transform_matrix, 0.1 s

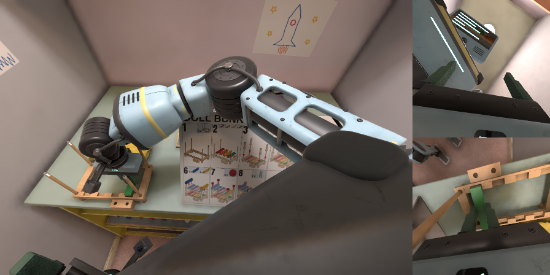R 485 48 58, 0 0 -100, 54 84 0, 21. L 225 92 306, 0 -20 98, 77 63 13, 110. Base. Head -30 50. Camera 162 -39 548, 56 -32 -76, -50 -87 0
right matrix: -0.844 0.536 -0.001 0.485 0.536 0.844 0.000 0.048 0.001 -0.001 -1.000 0.058; gripper: 0.021
left matrix: 0.644 0.765 -0.003 0.225 -0.750 0.631 -0.199 0.092 -0.150 0.131 0.980 0.306; gripper: 0.110
base: 0.000 0.000 0.000
head: -0.525 0.871

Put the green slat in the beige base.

right matrix: -0.845 0.535 -0.001 0.484 0.535 0.845 0.000 0.048 0.001 -0.001 -1.000 0.053; gripper: 0.000
left matrix: 0.644 0.765 -0.003 0.225 -0.750 0.631 -0.199 0.092 -0.150 0.130 0.980 0.306
